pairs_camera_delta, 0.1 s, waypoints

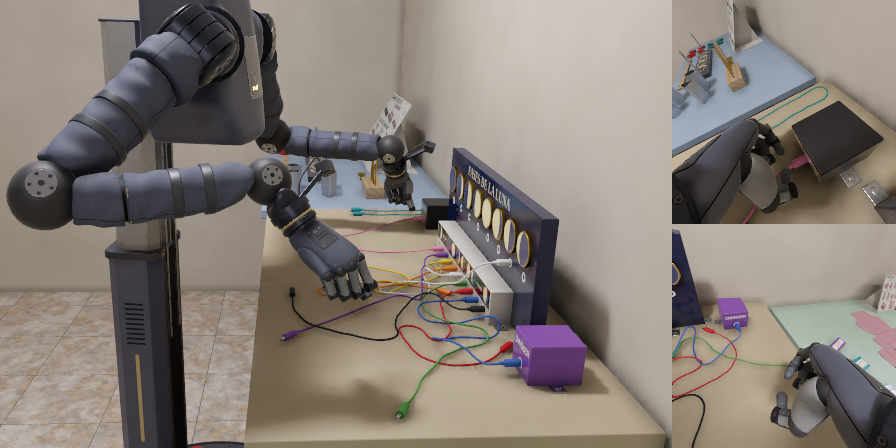R 24 113 1058, 22 83 51, 72 22 -66, 10, tips 17 29 107, 18 65 107, 7 43 74, -10 40 66, -21 39 59. L 212 -36 1880, 29 94 19, 0 20 -98, 10, tips 18 -29 106, 18 -65 108, 6 -44 74, -10 -41 65, -21 -40 58. Base. Camera 558, 2 -96 -30

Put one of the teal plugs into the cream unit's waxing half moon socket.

R: position x=-1 y=+0 z=-1 grip=+1 thumb thumb_x=-1 thumb_y=+0 thumb_z=+0 index index_x=+0 index_y=+0 index_z=+0 middle middle_x=+0 middle_y=+0 middle_z=+0 ring ring_x=+0 ring_y=+0 ring_z=+0 little little_x=+0 little_y=+0 little_z=-1 | L: position x=-12 y=-7 z=-3 rotation rx=-0.2 ry=+10.2 rz=+3.1 grip=-1 thumb thumb_x=-1 thumb_y=+0 thumb_z=+0 index index_x=+0 index_y=+0 index_z=+0 middle middle_x=+0 middle_y=+0 middle_z=+0 ring ring_x=+0 ring_y=+0 ring_z=+1 little little_x=+0 little_y=+0 little_z=+0 | base forward=+0 left=+0 turn_left=+0.0
